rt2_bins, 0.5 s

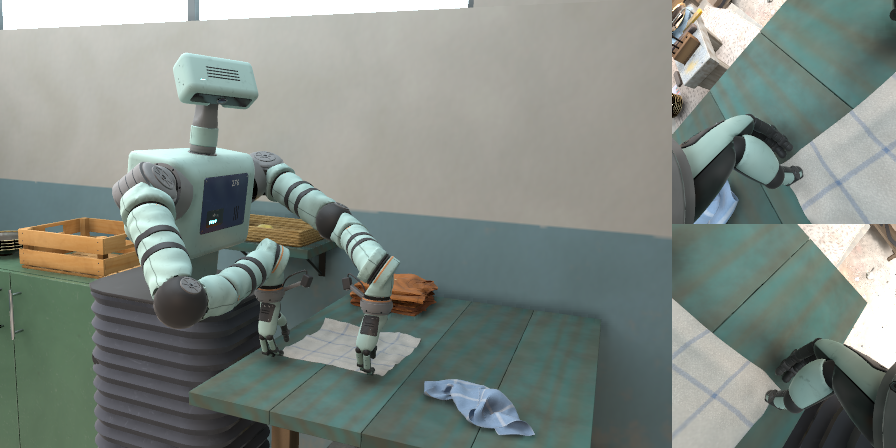R 300 -77 829, 8 61 -79, -10 -78 -62, 22, tips 13 22 104, 17 57 106, 3 57 105. L 510 -80 830, -3 52 -85, -4 85 52, 23, tips 13 -22 105, 18 -57 106, 4 -57 105. Base. Camera 926 -1256 1324, -39 91 -16, 92 40 3

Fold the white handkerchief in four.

0 128 109 149 125 129 119 184 128 128 128 128 128 128 128 128 128 128 112 149 126 127 132 185 128 128 128 128 128 128 128 128 128 128 128 128
